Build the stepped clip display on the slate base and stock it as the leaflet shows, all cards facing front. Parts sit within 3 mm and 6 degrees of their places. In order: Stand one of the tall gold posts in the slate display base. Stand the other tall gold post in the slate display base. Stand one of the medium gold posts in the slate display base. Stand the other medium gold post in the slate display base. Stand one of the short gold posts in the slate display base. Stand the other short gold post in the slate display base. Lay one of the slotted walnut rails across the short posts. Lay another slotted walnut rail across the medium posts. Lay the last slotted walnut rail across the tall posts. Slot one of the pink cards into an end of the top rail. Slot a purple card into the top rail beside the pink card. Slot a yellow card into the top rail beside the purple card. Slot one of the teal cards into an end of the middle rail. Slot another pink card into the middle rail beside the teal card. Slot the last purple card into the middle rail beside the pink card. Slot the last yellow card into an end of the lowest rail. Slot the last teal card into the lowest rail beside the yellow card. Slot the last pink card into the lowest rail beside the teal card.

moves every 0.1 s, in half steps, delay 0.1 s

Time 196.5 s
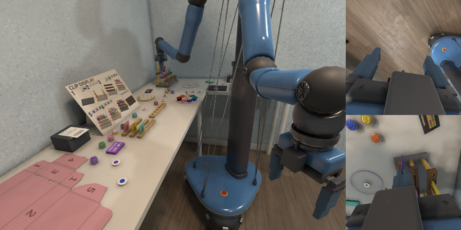C525 R469576649499600501408498539001e514540582 L559583322500600500466500594094e568534401

R506492592
R505500569502502499500
R504508544
R501508519
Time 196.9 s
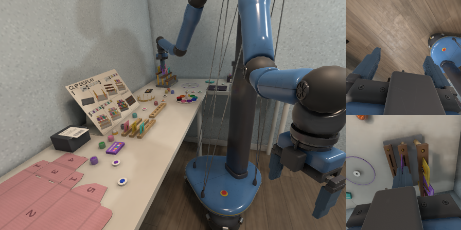C525 R470575667500600499408501539001e509531598 L559583322500600500466500594094e568534401

hold
hold
hold
hold
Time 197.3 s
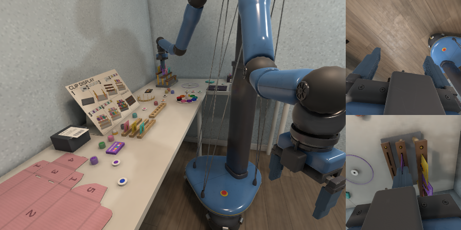C525 R470576668500600500408500539001e509530599 L559583322500600500466500594094e568534401

R501504502
R501508502
R500510500
R500512500501502502500
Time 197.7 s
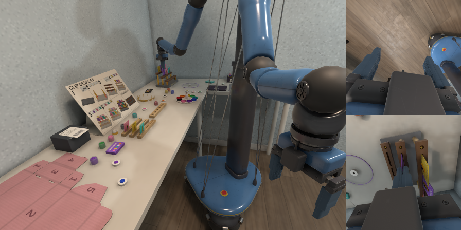C525 R470577668500600500408500539001e509530599 L559583322500600500466500594094e568534401

R500512500
R500510500
R500510500
R500510500500500500510
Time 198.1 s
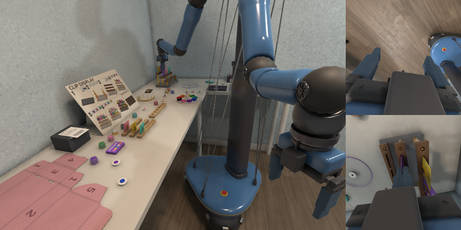C525 R470580668499600500408499540001e509530599 L559583322500600500466500594094e568534401

R500506500500500500507
hold
hold
hold
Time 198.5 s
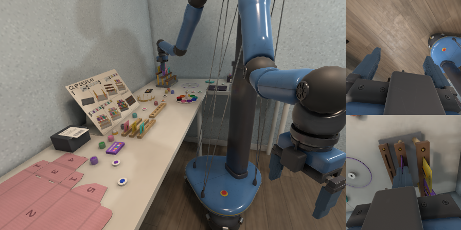C525 R470581668499600500408499540006e509530599 L559583322500600500466500594094e568534401

hold
hold
hold
hold
